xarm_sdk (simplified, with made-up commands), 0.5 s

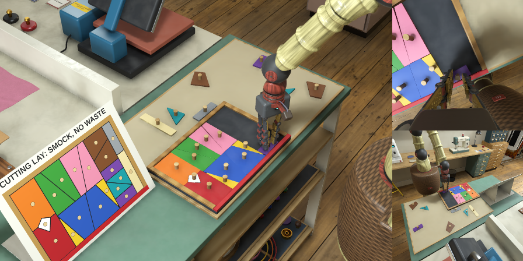R 439 135 58, -1 0 -100, -34 -94 0, 25. Base. Camera -300 1231 1354, 50 -52 -69, -73 -69 -1
arm.set_servo_cartesian([439.1, 134.7, 58.4, -179.9, 0.4, -19.7])
arm.set_gripper_position(158)
base.move(0.0, 0.0, 0.0)

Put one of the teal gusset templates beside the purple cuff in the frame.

arm.set_servo_cartesian([481.6, 55.3, 92.1, -180.0, 0.4, -39.4])
base.move(0.1, 0.2, 0.0)
